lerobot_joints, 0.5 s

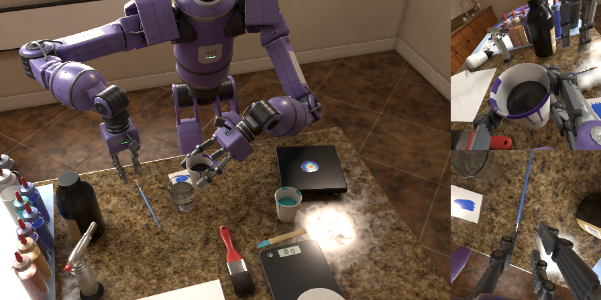R joints 53 91 -29 116 -88 90 27, 467 -342 114, 0 0 -100, 24 -97 0, 32. L joints 59 24 -23 105 -116 66 -27, 586 -151 158, 25 -85 -47, -97 -23 -11, 63. Torso joints 481. Camera 1457 -260 1042, -72 16 -67, 24 97 -3
{"right_j1.pos": 52.5, "right_j2.pos": 90.5, "right_j3.pos": -28.8, "right_j4.pos": 116.4, "right_j5.pos": -88.3, "right_j6.pos": 89.8, "right_j7.pos": 27.1, "right_grip.pos": 25, "left_j1.pos": 59.4, "left_j2.pos": 24.1, "left_j3.pos": -23.3, "left_j4.pos": 104.8, "left_j5.pos": -115.8, "left_j6.pos": 65.5, "left_j7.pos": -26.7, "left_grip.pos": 49, "t1.pos": 481.0}

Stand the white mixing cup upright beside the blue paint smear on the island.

{"right_j1.pos": 52.6, "right_j2.pos": 90.6, "right_j3.pos": -28.7, "right_j4.pos": 116.5, "right_j5.pos": -88.2, "right_j6.pos": 89.8, "right_j7.pos": 27.2, "right_grip.pos": 25, "left_j1.pos": 51.1, "left_j2.pos": 30.7, "left_j3.pos": -18.6, "left_j4.pos": 116.8, "left_j5.pos": -109.3, "left_j6.pos": 69.0, "left_j7.pos": -27.8, "left_grip.pos": 48, "t1.pos": 480.5}
